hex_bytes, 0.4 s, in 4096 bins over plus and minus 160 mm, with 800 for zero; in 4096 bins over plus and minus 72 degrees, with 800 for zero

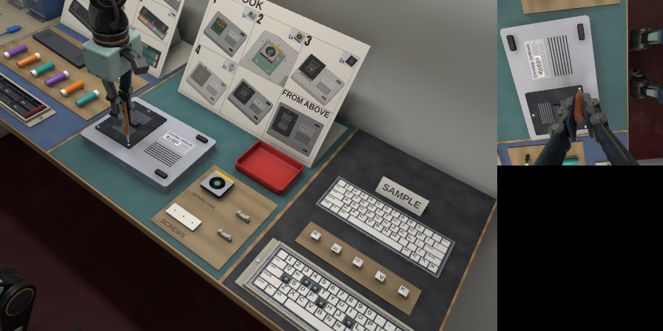R -208 622 703, 0 100 -1, -46 -1 -89, 11. Base. Camera 739, 7 73 68, 100 -9 0

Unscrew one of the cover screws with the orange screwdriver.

80A7E78077FB7FCDADF4E800800800
